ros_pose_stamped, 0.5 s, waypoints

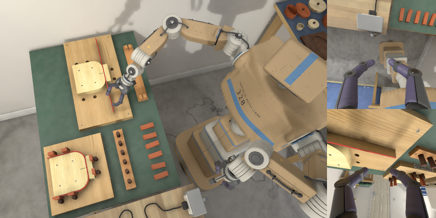R 609 -406 122, 64 4 -77, -9 100 -2, 52, tips 0 -40 147, 0 28 147. L 361 190 333, 0 0 -100, 0 -100 0, 32, tips 0 24 146, 0 -24 147. Base. Camera 677 174 1327, -22 -32 -92, -89 45 6
right_pose: {position: {x: 0.6095, y: -0.4056, z: 0.1222}, orientation: {x: -0.049, y: 0.940, z: 0.004, w: 0.338}}
right_gripper: {position: 0.0519}
right_thumb: {thumb_x: 0.0000, thumb_y: -0.0401, thumb_z: 0.1465}
right_index: {index_x: 0.0000, index_y: 0.0284, index_z: 0.1470}
left_pose: {position: {x: 0.3606, y: 0.1902, z: 0.3326}, orientation: {x: -1.000, y: 0.000, z: 0.001, w: 0.001}}
left_gripper: {position: 0.0316}
left_thumb: {thumb_x: 0.0000, thumb_y: 0.0245, thumb_z: 0.1461}
left_index: {index_x: 0.0000, index_y: -0.0237, index_z: 0.1465}
base: {forward: 0.0000, left: 0.0000, turn_left: 0.000}

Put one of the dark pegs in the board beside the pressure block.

right_pose: {position: {x: 0.6330, y: -0.3013, z: 0.1220}, orientation: {x: -0.113, y: 0.942, z: 0.031, w: 0.315}}
right_gripper: {position: 0.0233}
right_thumb: {thumb_x: 0.0000, thumb_y: -0.0228, thumb_z: 0.1441}
right_index: {index_x: 0.0000, index_y: 0.0111, index_z: 0.1430}
left_pose: {position: {x: 0.3605, y: 0.1904, z: 0.3326}, orientation: {x: -1.000, y: 0.000, z: 0.001, w: 0.001}}
left_gripper: {position: 0.0323}
left_thumb: {thumb_x: 0.0000, thumb_y: 0.0252, thumb_z: 0.1466}
left_index: {index_x: 0.0000, index_y: -0.0241, index_z: 0.1470}
base: {forward: -0.0001, left: 0.0001, turn_left: 0.000}
